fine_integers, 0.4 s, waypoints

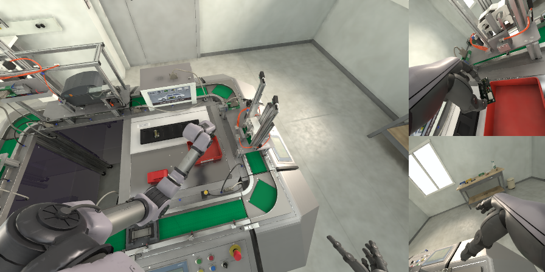R 443 -377 299, 77 37 -51, 45 -89 3, 96, tips 15 -12 123, 26 105 124, 5 106 125, -16 106 122, -40 102 103. L 590 281 128, 12 12 -99, -99 12 -10, 29, tips 15 -16 124, 23 -77 125, 5 -45 63, -12 -43 56, -28 -40 51. Base. Head 36 60. Camera 214 39 885, 41 29 -87, 59 -81 0
44265,-37658,29910,-24928,-6143,-14231,9600,1500,-1204,12306,2592,10543,12444,500,10634,12532,-1610,10619,12174,-3972,10203,10318,58995,28105,12830,-19822,22187,125,2943,1540,-1636,12435,2315,-7651,12540,500,-4509,6306,-1179,-4304,5568,-2771,-4000,5076,0,0,0,6249,10465

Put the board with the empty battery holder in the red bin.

44231,-37690,29906,-24932,-6146,-14227,9600,1499,-1201,12307,2591,10539,12445,500,10631,12533,-1610,10615,12175,-3972,10200,10320,57251,26260,6361,-19833,22203,133,1447,1699,-3196,12228,2221,-6314,12342,500,-4510,6298,-1160,-4227,5642,-2741,-3970,5120,27,2,-2,6245,10463
